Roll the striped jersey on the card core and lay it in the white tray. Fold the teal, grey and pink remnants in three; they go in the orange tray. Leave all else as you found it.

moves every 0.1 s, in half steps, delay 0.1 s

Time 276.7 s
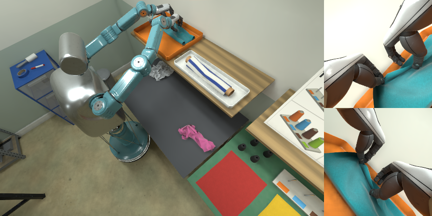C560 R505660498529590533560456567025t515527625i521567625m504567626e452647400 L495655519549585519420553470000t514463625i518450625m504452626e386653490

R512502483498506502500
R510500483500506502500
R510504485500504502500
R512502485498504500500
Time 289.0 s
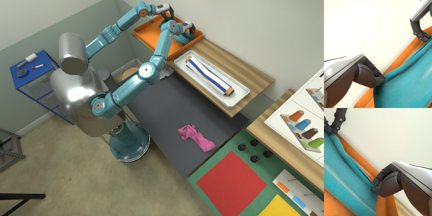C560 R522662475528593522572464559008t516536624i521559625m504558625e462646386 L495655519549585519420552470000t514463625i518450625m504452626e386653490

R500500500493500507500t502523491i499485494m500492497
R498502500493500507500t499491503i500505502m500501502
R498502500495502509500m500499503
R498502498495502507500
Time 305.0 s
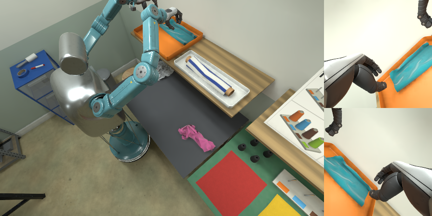C560 R497633461528592526567462564029t515524624i521569625m504569625e464630367 L462633507532593520423538449030t515476625i521431625m504431626e372641501

R415506454500496502500 L411508460
R409508454500496502500e503490448 L407510459500504502500
R411512456500496502500e500490456 L408512463
R418514461498496502500e499492466 L413516468500502502500
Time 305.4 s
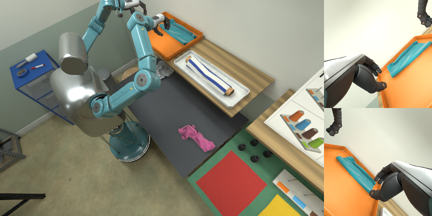C560 R479635451527592527565462565029t515524624i521569625m504569625e465629356 L443635498533592520422539451030t515476625i521431625m504431626e361645509

R428516468498496502500e498492473 L421518473500502502500
R433522473498496502500 L428522478
R439534476500496502500 L434536483500504502500e450512526
R444552480500496502500e503508494 L439554488e434514527
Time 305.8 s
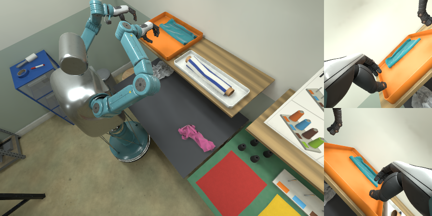C560 R464640445526592528563462567029t515524624i521569625m504569625e465628351 L428640493533592520421539453030t515476625i521431625m504431626e351648514

R450574485498496502500e511518491 L444574493498504502500e432528527
R453590490500496500500e512524498 L448590495498504502500e432546523
R464600495500496502500e516532504 L459600503497504504500
R476600501498496502500 L471600508
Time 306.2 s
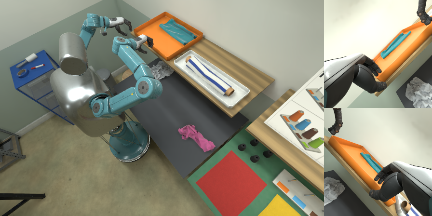C560 R454658442525593528562462569029t515524624i521569625m504569625e468633351 L417658492533592519420538455030t515476625i521431625m504431626e337657519

R483596506496496503500 L480598511497504506500
R487596508495494505500 L486596512497504506500
R490596511495494505500e511540520 L490594513497502506500
R492598511493496505500 L492596513497502508500
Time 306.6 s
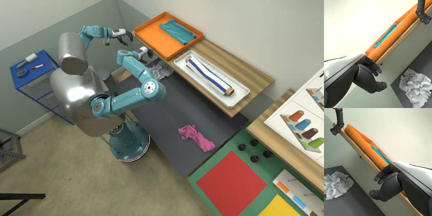C560 R451678444521594526560466572029t515524624i521569625m504569625e471642354 L414678494530594517417535456030t515476625i521431625m504431626e326667520

R492598511493496505500 L492598513497502508500
R492598513495496505500 L490598513495502505500
R492598513496494503500e507554525 L490598515495502505500
R492596513494494503500e505546523 L489596519497502508500
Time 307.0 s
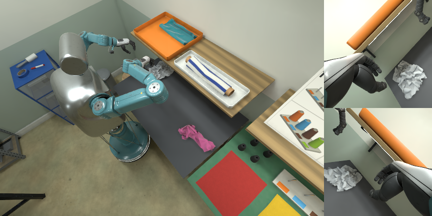C560 R450699446518596523559471576029t515524624i521569625m504569625e473653360 L411699497526596513415529456030t515476625i521431625m504431626e317676519

R494594517493494505500e503548523 L491594521497502508500
R497594522493496507500e501550526 L493594525495504509500
R501594524491496507500 L496594530495504509500
R502590529491494507500 L498592532495502509500
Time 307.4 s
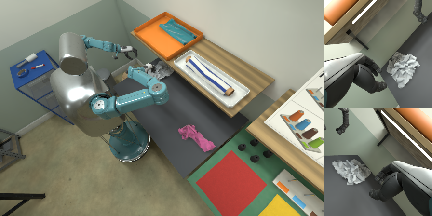C560 R449719450513598518557478579029t515524624i521569625m504569625e473663365 L410720502520598510412522457030t515476625i521431625m504431626e311681517

R504584529491494507500 L498584532497502510500
R504574527493494505500e493536523 L498574530497502510500
R505558521496496503500e493524519 L499556524497502506500
R504540515497498504500 L500540518497502504500
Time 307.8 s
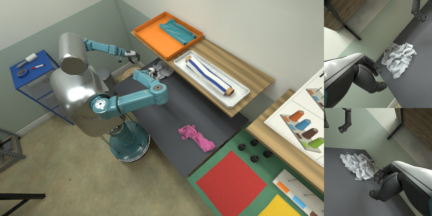C560 R449735456508599512554485582029t515524624i521569625m504569625e472671371 L409735508514599507411515458030t515476625i521431625m504431626e310684516

R503520508 L499522510
hold
R500500500500500500500
hold
hold
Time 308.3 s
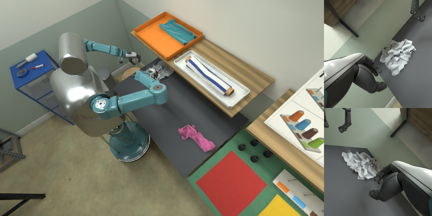C560 R449738457507599512554486583029t515524624i521569625m504569625e471673371 L409738509513599506410514458030t515476625i521431625m504431626e310685516

R507502507t500494500i500506500m500506500 L510502503500498502500
R516504516t500493500i500507500m500507500 L521504509
R525506528 L534506515497498504500
R530508534500502498500i500503500 L544508518497496506500
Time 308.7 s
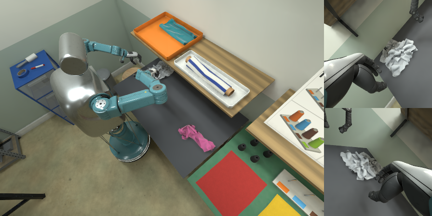C560 R452739460507599512554486583041t515519624i521575625m504576625e471673373 L413739511511599505411512457030t515476625i521431625m504431626e314686516

R535510539502502498500 L552510521497494506500
R541510544502502498500e491502525 L555510524497494506500
R542510546502502498500e488502529 L557512526497494506500
R542510546502502498500e488506531 L557512526497496506500
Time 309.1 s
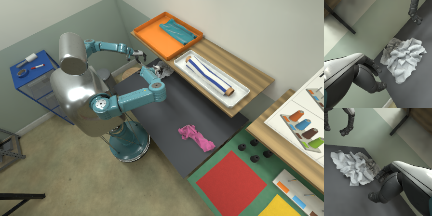C560 R460741469509599512556485582043t515518624i521576625m504576625e469674378 L424741516506600503412507453030t515476625i521431625m504431626e327690516

R540512546502502498500e486510530 L557512526497496506500
R540512546502504498500e484510532 L557510524497494506500
R539508542e484508530 L554510521497494504500
R533508537502502498500e484508528 L546510520497496504500
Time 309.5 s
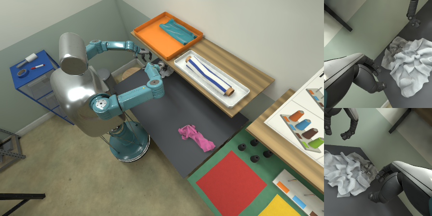C560 R469743479510599513557484580043t515518624i521576625m504576625e465676385 L435744521502600501413502450030t515476625i521431625m504431626e340691515

R526506530 L536506517499496504500
R519504521 L527504512
R511502510 L514504504
L506500501500500500500
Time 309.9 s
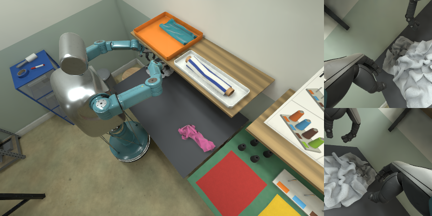C560 R473744484510599514557483580043t515518624i521576625m504576625e463677388 L441745524500600500414500448030t515476625i521431625m504431626e347692513

hold
R500500500
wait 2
R500498500
Re506504499 Le499504506
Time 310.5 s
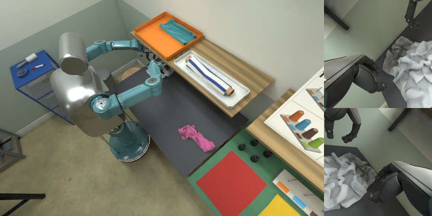C560 R473744484510599514557483580043t515518624i521576625m504576625e463677388 L441745524500600500414500448030t515476625i521431625m504431626e347691513

Re510508497 L500498500e499508510
Re512510498 L500498502e499514510
Re512508498 Le499516510
Re514512498 Le498518512
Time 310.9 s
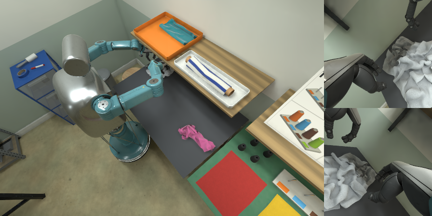C560 R473744484510599514557483580043t515518624i521576625m504576625e465679388 L441745524500600500414500448030t515476625i521431625m504431626e347694515

Re516514498 Le500522514
R502498500e518516498 Le500524514
Re518516498 Le502526514
Re518516498 Le502526514
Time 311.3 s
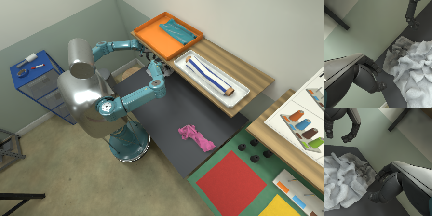C560 R473744484510598514557483580043t515518624i521576625m504576625e469682388 L441745524500600500414500448030t515476625i521431625m504431626e347699518

Re518518498 L500498500e502526514
Re518520500 Le504526515
Re518520500 Le504526515
R498500500e516520500 Le506528515
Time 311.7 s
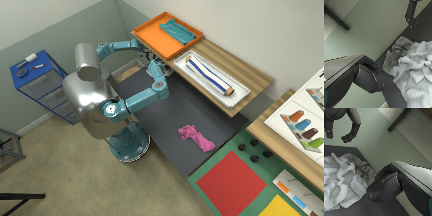C560 R473744484510598514557483580043t515518624i521576625m504576625e473687387 L441744524500600500414500448030t515476625i521431625m504431626e348705521

Re516520500 Le506528515
R500500500e516520502 L500500500e508528515
Re516520502 Le508528515
Re516520502 Le508526513
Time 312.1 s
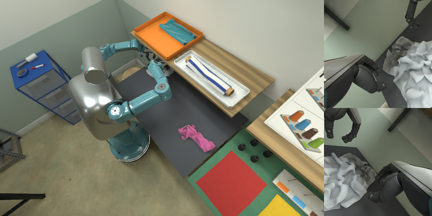C560 R473744484510598514557483580043t515518624i521576625m504576625e476691388 L441745524500600500414500448030t515476625i521431625m504431626e349711524

R500500500e512516502 L500500500e509522511
R500502500e510512503 Le507518509
Re508512501 L500502500
hold
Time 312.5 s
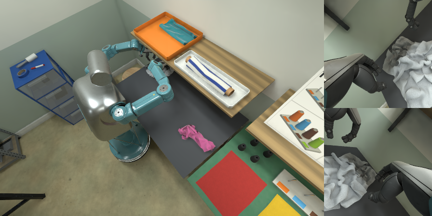C560 R473744484510598514557483580043t515518624i521576625m504576625e479694388 L441745524500600500414500448030t515476625i521431625m504431626e351715526

R500502500
hold
hold
hold
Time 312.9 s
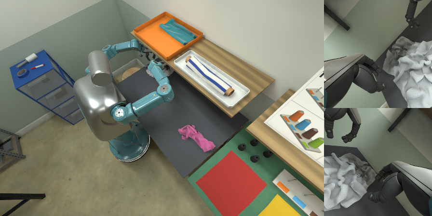C560 R473744484510598514557483580043t515518624i521576625m504576625e479694388 L441745524500600500414500448030t515476625i521431625m504431626e351715526

hold
hold
R509502509 L510502503498498502500t500502500i500498500m500498500
R518502519500502500500 L519502509497498504500t500503500i500497500m500497500
R527502528 L528502514495496507500
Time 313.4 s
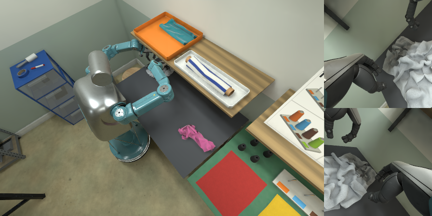C560 R474744485510598514558483580043t515518624i521576625m504576625e478695389 L442745525499600499415499448031t515476625i521430625m504430626e353715526

R532500533500502500500 L534504519495494509500
R535502537500502500500 L540508519492494511500
R537502539502504500500 L542510520492492511500
R535502541502504500500 L540512519492492511500
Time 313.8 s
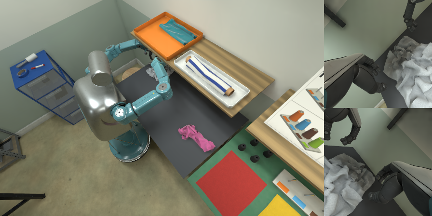C560 R481745492510599513559483579043t515518624i521576625m504576625e475697395 L450746528492599494417490445035t515478625i521428625m504428626e364714523

R533504539 L536514517492492511500
R528506534500502498500 L534516517492492511500
R526506530500504498500 L532518514492494513500
R522508529 L527522512492494513500
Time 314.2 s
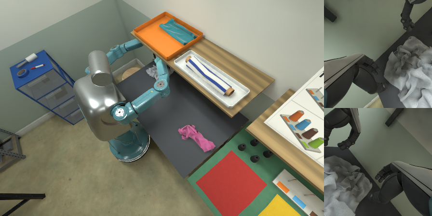C560 R487745500511599513561483578043t515518624i521576625m504576625e471699402 L457749532484598487422479441035t515478625i521428625m504428626e376712517

R519512527502502500500 L525524509492492511500
R515524524500502502500 L523532507495492509500
R513538522 L519538507495494507500
R508544517 L511540506495496505500
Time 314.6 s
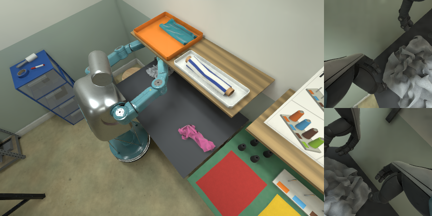C560 R491749506510599512562484577043t515518624i521576625m504576625e465703408 L462755533476595480427469439036t515478625i521428625m504428626e386711510

R505540511500500500500 L506538503497498504500
R503532504 L502528500500498502500
R502522502 L500520500
R502512500 L500512500500500500500
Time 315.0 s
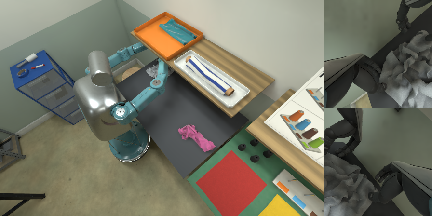C560 R492757508510599512562485577043t515518624i521576625m504576625e463707410 L463762534474594477429466438036t515478625i521428625m504428626e389713508

R500504500
hold
hold
hold
R500502500498500502500t500503500i500499500 Lt501499500i500501500m500501500
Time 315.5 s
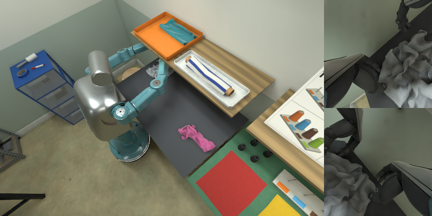C560 R492758508510599512562484577043t515518624i521576625m504576625e463708410 L463763534474594477429466438036t515478625i521428625m504428626e389713508

R498502498496500503500t501509499i500495499m500497499 L498500500t501497500i500503500m500503500
R496502497494500503500t500501500i500499500m500499500 L496500497t501493499i500504499m500503499
R498502498494500503500t501508499i500495500m500497500 L496500497t500497500i500502500m500502500
R498502500496500503500t500499501i500500501m500499501 L496502497t500496499i500503499m500502499
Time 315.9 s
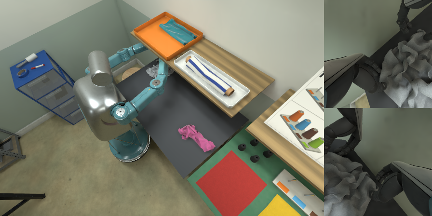C560 R492759507508599509563488577037t515522624i521574625m504575625e462707412 L462763534474594477429466438028t516474624i521431625m504430625e388713509

R500502498496500503500t500502500i500496500m500496500 Lt501487497i500508498m500505499
R498502498496500503500t499498500i500499500m500498500 L498502498t502477493i500515496m500508498
R498500498497500504500t500506499i500495499m500498499 L496500497t502476491i500516495m500509497
R498500498498500502500t500500501i500499500m500498500 Lt502483493i499512496m500508497
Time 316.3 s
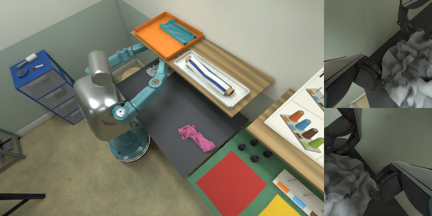C560 R491759507505600506563492577032t515524624i521571625m504572625e461707413 L462763533474594477429466438004t517458620i521442622m504437624e387714509

R498500498498500502500t500502500i500496500m500496500 L496502499i499508498m500506499
R498502498498500502500t500502501 Lt501493498
R498502498498500502500t500504500i500496500m500496500 L498502500t501495499i500507498
R498500498t500504500i500496500m500496500 L498502498t499515506i501494503m500495503
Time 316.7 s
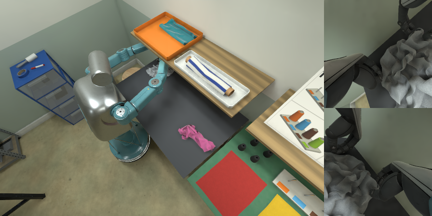C560 R491759506504600504563494577025t515527624i521567625m504568625e460707413 L461763533474594477429466438000t516453619i520444623m504444622e386714510

R498500498498500502500t500505500i500496500m500496500 L496502497t499510505i501495502m500496503
R499500496i500496500m500496500 Lt500502502i500500501m500499502
R496500497498500502500t500505499m500499500 L498500498t501489497i500507498m500504499
R499500496t501516495i499490497m500495498 L498500498t502485495i499510497m500506498
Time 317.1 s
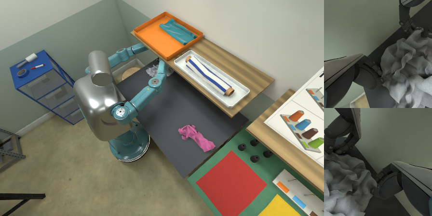C560 R490759505503600503563496578015t515532624i521562625m504563625e460707413 L461764533474594477429466438004t516460623i521442624m504441625e385715510

Rt502525490i499484494m500491497 Lt501486495i500509497m500506498
R498500498t503523490i499484494m500491497 L496502499t502488494i499509496m500505498
R498500498 L496502497t502486493i499511495m500504498
R498500498t502518492i499486495m500495498 Lt503484492i499513494m500504498
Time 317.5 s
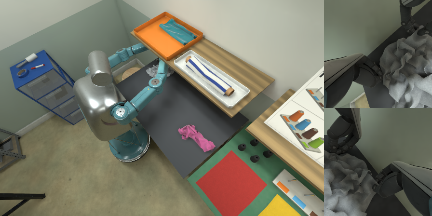C560 R490759505502600502563497578000t516542622i521557624m504558623e461707413 L460764532474594477429466438000t515453621i521445624m504447623e384715511

R498500498t502519491i499486494m500494498 L498500500t500510504i501500502m500497503
Ri499485494 Lt501501501i500502500m500499502
Rt503520491i500484494m501494498 Lt500509503i500497501m500497502
R500500500m501494498 Lt500506502i500499501
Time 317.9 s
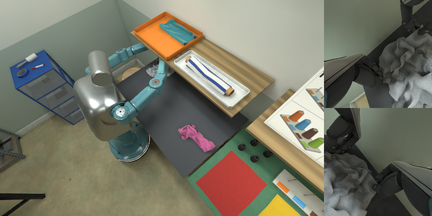C560 R490759505502600502563497578000t515542622i520557624m504557623e461707412 L460764532474594477429466438000t515456622i521445625m504445625e384715511

Rt503521491
Rt502522490i498484493m500493497
hold
Rt502521490
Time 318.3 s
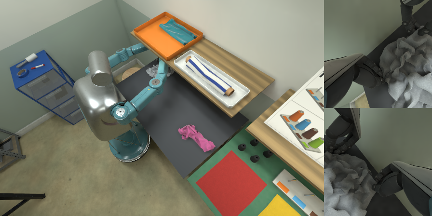C560 R490759505502600502563497578000t516541622i521556625m504556624e461707412 L460764532474594477429466438003t515462624i521444626m504444625e384715511

Rt502520491i498485493m500493497
Rt502519492i498485494m500494498
Ri499486494
Rt502518493
Rt502517493i500487495
Rt501515494i499488495
Rt501513495i498489496m501495498
Rt501512495i498490496m500496498
Rt500511496i499491497m500496499
Rt501510497m500497499
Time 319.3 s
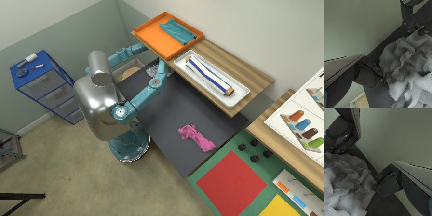C560 R490759505502600502563497578000t516541623i521556625m504556625e461707412 L460764532474594477429466438003t515462624i521444626m504444625e384715511

L500498500t500505500i500495499m500495500
Rt501509497i499492497 L498494500502500498500t500509500i500492499m500492500
Rt500507498i499493498 L496486499504502497500
Rt500505498i499495498m500498499 L496482499505502495500t500505500
Rt500504499 L494480499507502491500t500503500i500497500m500497500
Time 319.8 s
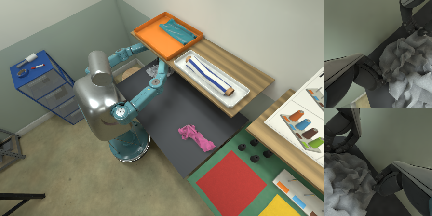C560 R490759505502600502563497578000t516541623i521556625m504556625e461707412 L459762532476595480428468438018t515470624i521437625m504437625e382715513

Rt500502500i500496499m500499500 L492478499510504489500t500507500i500492500m500492500
Ri500497499 L488476500510504487500
Rt500502500 L486476502510504485500
Rt500501499 L483478504510506485500
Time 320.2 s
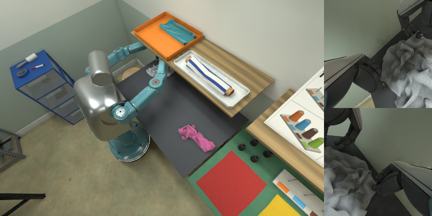C560 R490759505502600502563497578001t516540624i521555625m504556625e461707412 L458757532484598487424479438032t515476624i521429625m504429625e374716518

Ri500498500 L485482504510506485500
Rt500501500 L487486504510504489500
Rt500501500 L487490504507502493500
Rt500501500 L492492503503502494500
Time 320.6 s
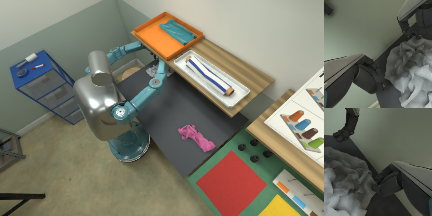C560 R490759505502600502563497578001t515539624i521555626m504556625e461707412 L455754533492600495421491440034t515477624i521428625m504428625e367717521

hold
hold
hold
Rt500507498i500495498m500498499
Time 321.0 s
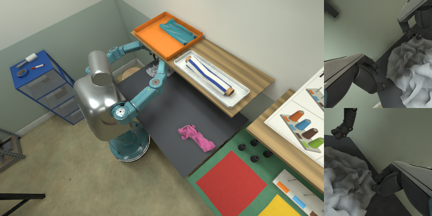C560 R490759505502600502563497578000t516540624i521555625m504556625e461707412 L454753534494600495420493440034t515477624i521428625m504428625e366718522

Rt501516494i499489496m500494498
Rt503525489i499483492m501491496
Rt503527487i499482491m501490495
Ri498481491
hold
Rt504527487
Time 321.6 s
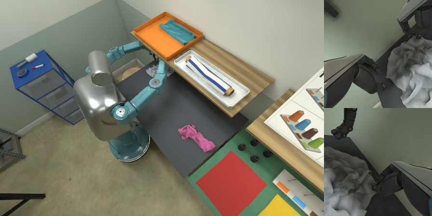C560 R490759505502600502563497578000t515540624i520555625m505555625e461707412 L454753534494600495420493440034t515477624i521428625m504428625e366718522

hold
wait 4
R500498498502498498500 L503504496502496498500t501496500i500503500m500505500
R499496494502496498500 L505506493502492498500
R499494490504494497500 L508510487502490498500i500504500
